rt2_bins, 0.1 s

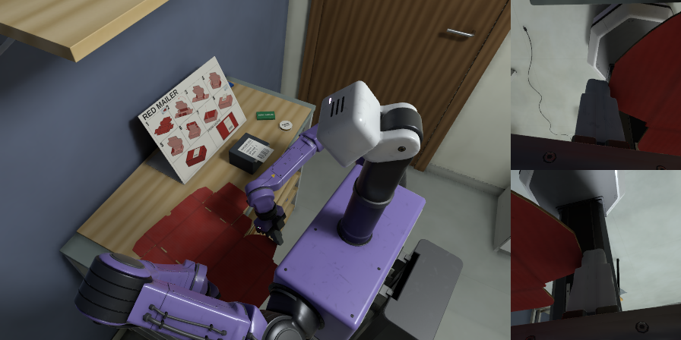R 267 -103 881, -41 1 -91, -4 -100 1, 0. L 284 216 879, -20 2 -98, -4 -100 -1, 0. Base. Camera 3 406 1927, 37 -52 -77, -80 -60 2

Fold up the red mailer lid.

0 128 127 128 128 128 128 255 128 128 128 128 128 128 255 128 128 128
